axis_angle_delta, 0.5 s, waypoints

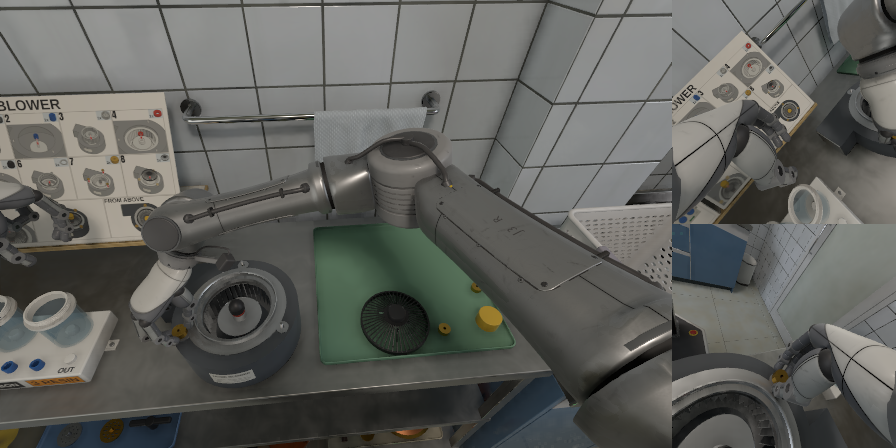R 454 258 116, 1 -1 -100, -66 76 -1, 16, tips 16 34 135, 27 66 136, 7 66 136, -11 43 66. L 530 436 278, 0 0 -100, -94 34 0, 40, tips 14 -22 134, 25 -79 135, 7 -79 135, -11 -43 71. Base. Camera 137 -4 661, 72 -7 -69, -9 -100 0

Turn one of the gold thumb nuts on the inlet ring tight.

right position: 0.1 0.0 0.0; rotation: 0.02 0.00 -1.00 31.0; gripper: 0.2; thumb: 0.2 1.8 -0.5; index: -0.3 -1.0 -0.3; middle: -0.1 -0.9 -0.3; ring: 0.0 0.1 -0.4
left position: 0.0 0.1 0.0; rotation: 0.90 0.16 0.40 0.1; gripper: 4.1; thumb: 0.0 0.0 0.0; middle: 0.0 0.0 0.0; ring: 0.0 -0.1 -0.1
